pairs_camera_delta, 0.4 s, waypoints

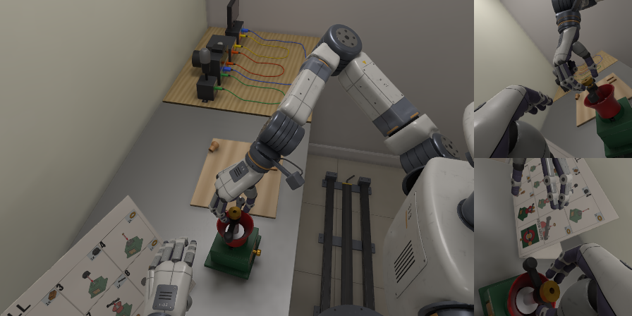R -3 124 774, 0 69 72, -93 27 -25, 38, tips 15 20 125, 23 73 125, 6 74 125, -10 40 66, -22 39 59. L -96 228 657, 3 15 99, -5 99 -15, 96, tips 15 12 123, 21 -106 124, 4 -106 125, -13 -107 122, -28 -104 102. Base. Camera 835, 0 -69 -72

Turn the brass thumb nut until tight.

R: position x=-2 y=+0 z=+0 rotation rx=-0.2 ry=-29.9 rz=-31.7 grip=-1 thumb thumb_x=+0 thumb_y=+0 thumb_z=+0 index index_x=+0 index_y=+0 index_z=+0 middle middle_x=+0 middle_y=+0 middle_z=+0 ring ring_x=+0 ring_y=+0 ring_z=+0 little little_x=+0 little_y=+0 little_z=+0 | L: position x=+0 y=+0 z=+0
